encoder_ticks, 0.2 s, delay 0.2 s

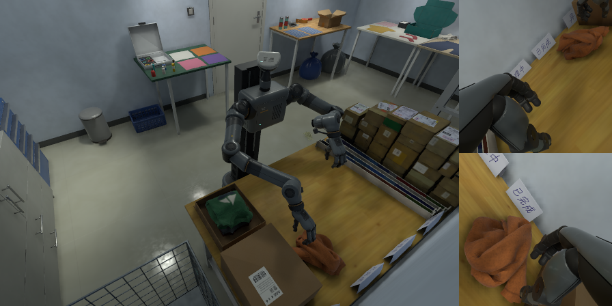R joints 62 55 -60 73 55 -53 23, 767 -312 122, 9 -19 -98, 98 20 5, 47, tips 17 15 123, 26 79 125, 6 79 124, -15 78 121. L joints 54 47 -42 121 46 -92 56, 571 67 214, 0 0 -100, -98 21 0, 47, tips 17 -15 123, 26 -78 125, 6 -79 124, -15 -79 121. Torso joints 551. Base. Camera 1048 -860 1103, -63 38 -68, 52 85 0
2757,2677,1371,2884,2673,1445,2311,47,17,15,123,26,79,125,6,79,124,-15,78,121,2663,2581,1568,3419,2572,1007,2682,47,17,-15,123,26,-78,125,6,-79,124,-15,-79,121,551,0,0,2048

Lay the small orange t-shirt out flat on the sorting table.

2728,2636,1349,2808,2612,1495,2333,47,17,15,123,26,78,125,6,79,124,-16,78,121,2664,2581,1568,3420,2573,1006,2682,47,17,-15,123,26,-78,125,6,-79,124,-16,-79,121,551,0,0,2048
